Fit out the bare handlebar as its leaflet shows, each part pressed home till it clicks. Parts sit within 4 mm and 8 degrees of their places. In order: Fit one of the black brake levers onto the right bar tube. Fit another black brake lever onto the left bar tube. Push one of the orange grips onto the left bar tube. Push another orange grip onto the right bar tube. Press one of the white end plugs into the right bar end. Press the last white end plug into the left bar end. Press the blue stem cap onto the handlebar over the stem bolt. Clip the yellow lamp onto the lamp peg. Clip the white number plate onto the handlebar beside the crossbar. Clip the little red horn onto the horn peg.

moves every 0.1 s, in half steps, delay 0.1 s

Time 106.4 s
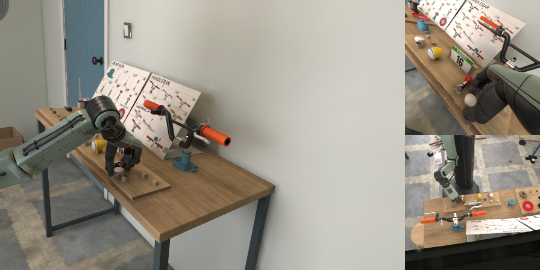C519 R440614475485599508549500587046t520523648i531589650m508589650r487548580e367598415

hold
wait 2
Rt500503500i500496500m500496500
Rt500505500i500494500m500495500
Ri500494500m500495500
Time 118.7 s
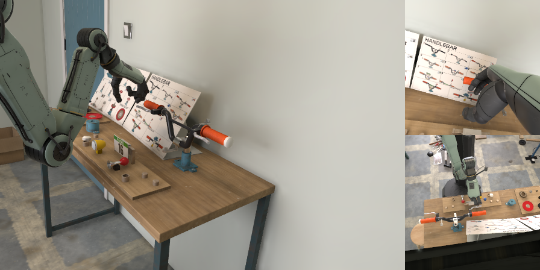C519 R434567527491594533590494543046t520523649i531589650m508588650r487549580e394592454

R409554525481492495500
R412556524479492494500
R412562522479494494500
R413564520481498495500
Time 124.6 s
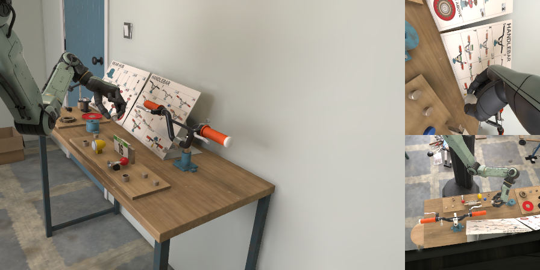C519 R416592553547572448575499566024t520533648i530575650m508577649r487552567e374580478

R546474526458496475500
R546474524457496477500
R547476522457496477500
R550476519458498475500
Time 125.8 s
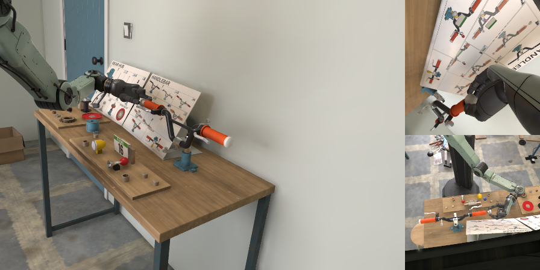C519 R442578557564503423575517563024t520533648i530575650m508577649r487552567e380563496

hold
hold
R501498498502500501500
R504496495504500501500
R507496492504500501500
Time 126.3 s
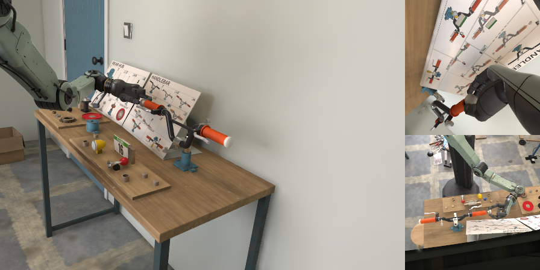C519 R442578557564504423575517563024t520533648i530575650m508577649r487552567e380564496

R507498492504500501500t502532489
R507498492
R507498492
R507500492
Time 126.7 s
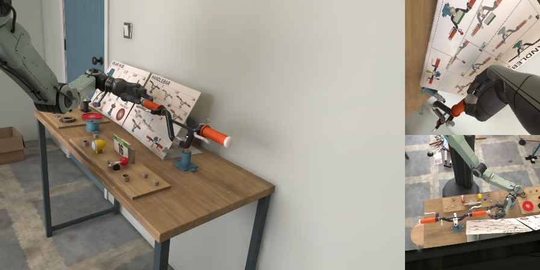C519 R444577555564506423575516564024t519533648i530575650m508577650r487552567e381566494

R507500492
R511500489
R512500485
R515500482
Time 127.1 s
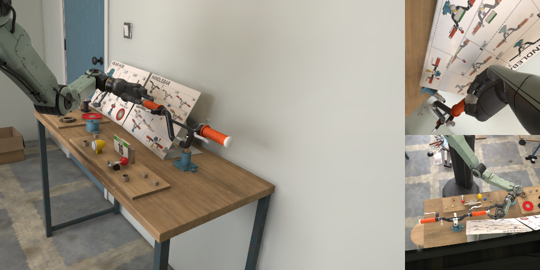C519 R444577554564506424575516564024t519533648i530575650m508577649r487552567e381567493

R516498480
R519498477
R523496474
R501496496500500500500 B500500500
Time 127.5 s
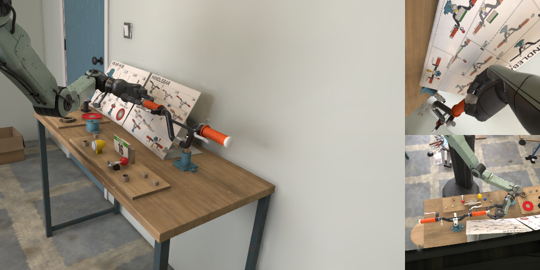C519 R444578554565506424574516565024t520533648i530575650m508576648r487552567e381568492

R501494498500502500500
Rt503532489
hold
hold
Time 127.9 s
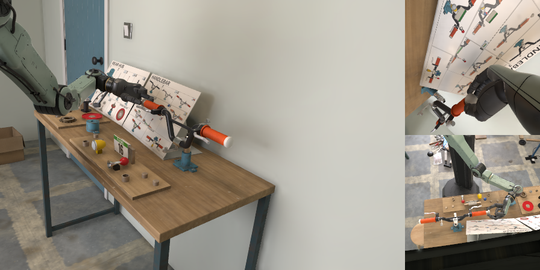C519 R444577554564506424575517564024t520533648i530576650m508577649r487552567e381567493

hold
R500500500
R496500505
hold
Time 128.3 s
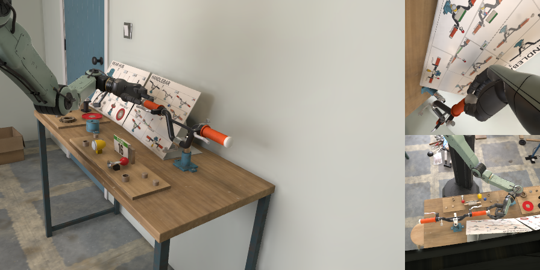C519 R444577554564506423575517564024t520533648i530576650m508577649r487552567e381566494

hold
hold
hold
Rm500484493
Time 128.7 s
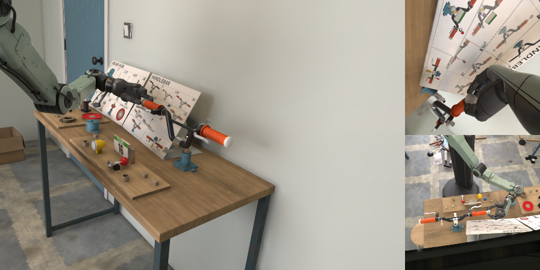C519 R444577555564506423575517564024t520533648i530576650m508577649r487552567e381566494

hold
R499498502
R496498505
R496498505501500503500
R497496503505500504500
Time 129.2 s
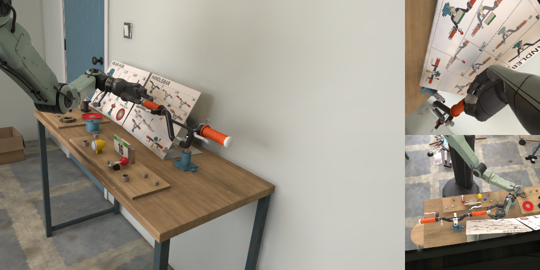C519 R443577555564506423575517564024t520533648i530575650m508577649r487552567e381565495

R501492498507498505500
R504494495505498504500t504532489
R507496494
R507500492
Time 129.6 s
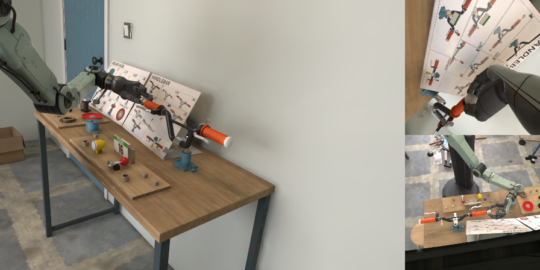C519 R443576556564511424574517565024t520533648i530575650m508577649r487552567e381566494

R507500492
R507500492
R509500488
R511500487
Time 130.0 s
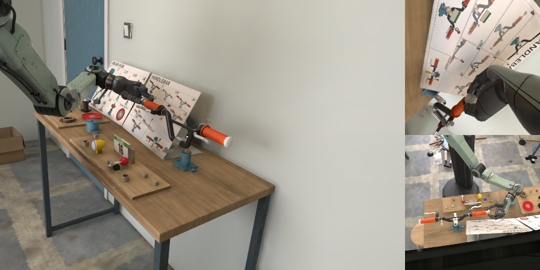C519 R444576555565511424574517565024t521532648i530576650m508576649r487552567e381568493

R513498483
R516498480
R519498477t501532489m499486495
R521498474
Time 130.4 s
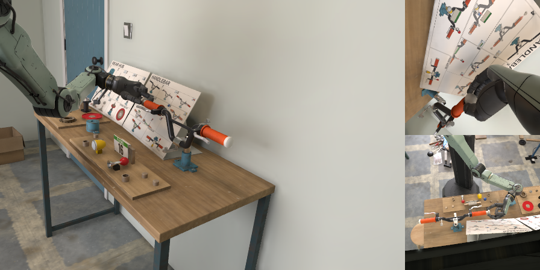C519 R444576554565511425573517566024t522533648i530576650m508576649r487552567e382568492

R504498495 B500500500
hold
hold
hold
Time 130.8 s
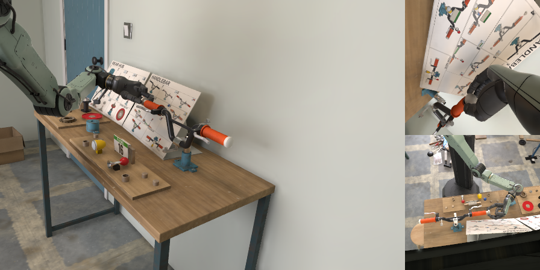C519 R444576554565511425574517566024t521533648i530576650m508576649r487552567e381568493

hold
hold
R501500498
R497500503
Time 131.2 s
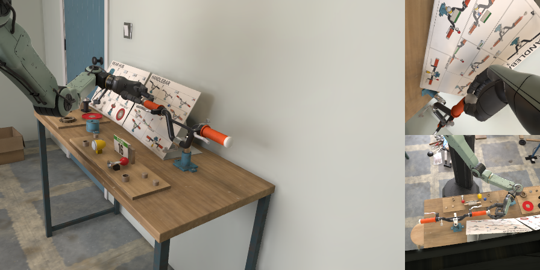C519 R444576555565511425574517566024t521533648i530576650m508576649r487552567e381568492

R496500505
Rt503532489m499484493
hold
hold
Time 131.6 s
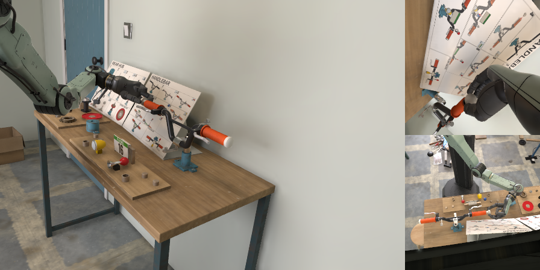C519 R444576555564511424574517565024t521533648i530576650m507576649r487552567e381567493

hold
hold
R497498503502502501500
R496498505
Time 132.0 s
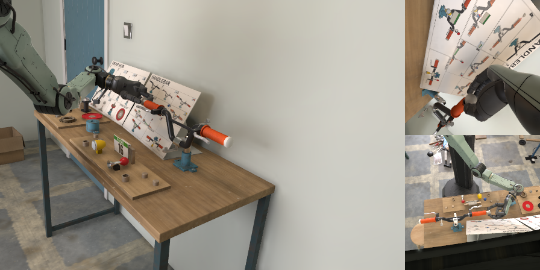C519 R444576555565511424574517565024t521533648i530576650m507576649r487552567e381567494

R501498503507504505500
R507500498510506508500
R510498495506504507500
R509500493
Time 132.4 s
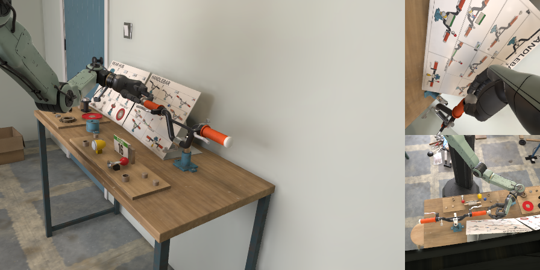C519 R444576556562516423575516564024t521533648i530576650m507576649r487552567e382565495

R505500491
R506498489
R511500487
R512500485
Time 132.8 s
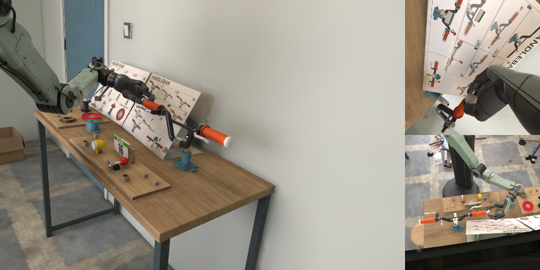C519 R445576555561518423575517564024t521533648i530576650m507576649r487552567e382566494

R515498482
R519500477
R523500474t501532489m500486495
R503498497500500500500 B500500500
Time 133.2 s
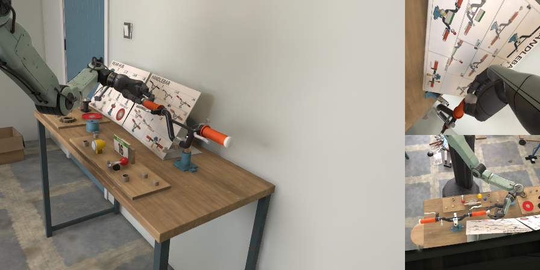C519 R445576555562518424574517565024t522532648i530575650m507575648r487552567e383567493

R503498497500502500500
R505500493
hold
hold
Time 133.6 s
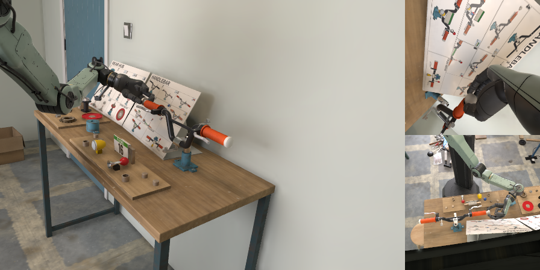C519 R445576555562518423575517564024t521532648i530575650m507576649r487552567e382566494

hold
R500500500500502500500
R496500505
R496500505
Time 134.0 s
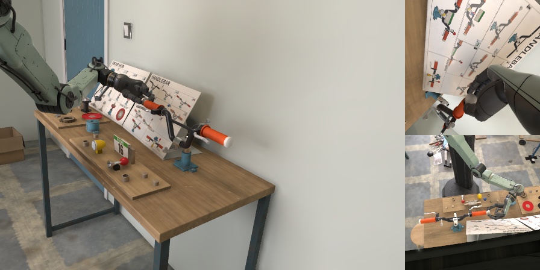C519 R445576555561518423575517564024t521532648i530575650m507576649r487552567e382566494

hold
hold
hold
hold
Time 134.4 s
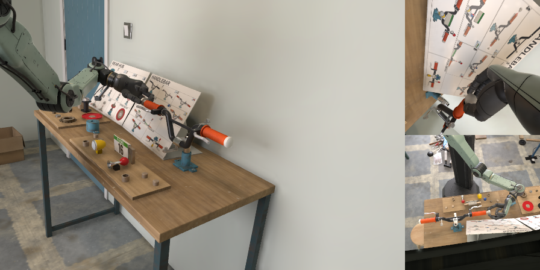C519 R444576556561518423575517564024t521532648i530575650m507576649r487552567e382565495

R497500501
R494500504
R494500504t503532489m500485493
R496502499502500501500
R498502493
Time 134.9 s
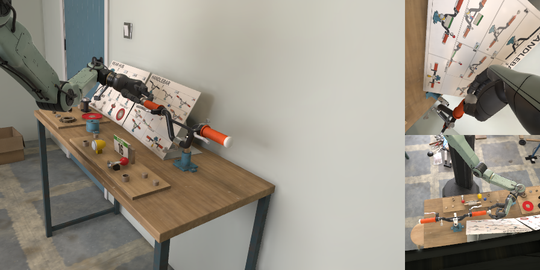C519 R443576556561518423575517564024t521532648i530575650m507576649r487552567e382564496

R504500491502500501500
R506500489
R507500492
R507500492
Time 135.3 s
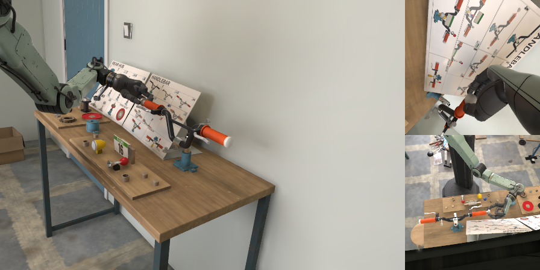C519 R443577555561519423575516564024t522532648i530575650m507575649r487552567e382566494

R507500492
R509500488
R512500485
R513500482
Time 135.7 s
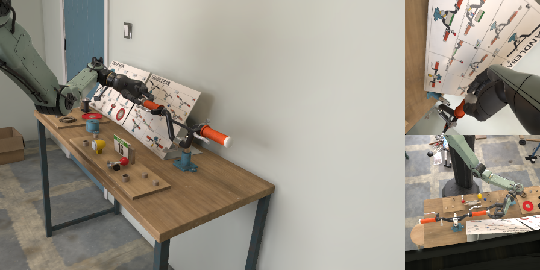C519 R444576554561520424575516564024t522532648i530575650m507575648r487552567e382567493

R517500479
R520500476t500532489m500486495
R502498494500500500500 B500500500
R503500497500502500500
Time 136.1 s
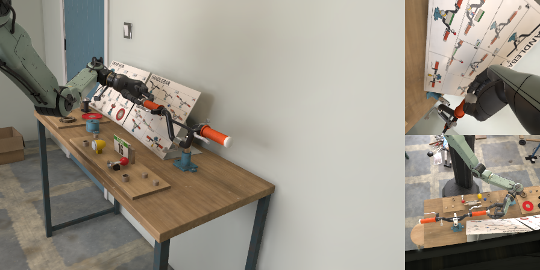C519 R444576554562520424575516565024t523533648i530576650m507575648r487552567e382568492

hold
hold
hold
hold
